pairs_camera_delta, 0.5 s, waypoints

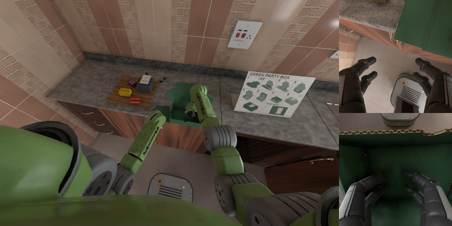R 167 17 859, 0 56 83, -98 -15 10, 35, tips 19 -26 147, 18 25 146, -18 25 146, -18 -26 147. L -122 95 821, -23 25 94, 97 3 23, 84, tips 19 50 147, 18 -50 147, -18 -50 146, -18 50 147. Base. Head 12 56. Camera 1632, 0 -56 -83

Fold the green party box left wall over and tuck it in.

R: position x=+0 y=+11 z=+15 rotation rx=+0.5 ry=+0.0 rz=+0.0 grip=+1 thumb thumb_x=+0 thumb_y=-1 thumb_z=+1 index index_x=+0 index_y=+0 index_z=+0 middle middle_x=+0 middle_y=+0 middle_z=+0 ring ring_x=+0 ring_y=+1 ring_z=+0 | L: position x=-4 y=+8 z=+0 rotation rx=+2.2 ry=-1.3 rz=-3.1 thumb thumb_x=+0 thumb_y=+0 thumb_z=+0 index index_x=+0 index_y=+0 index_z=+0 middle middle_x=+0 middle_y=+0 middle_z=+0 ring ring_x=+0 ring_y=+1 ring_z=+0 | base forward=+0 left=+0 turn_left=+0.0 | head pan=-0.2 tilt=+0.0
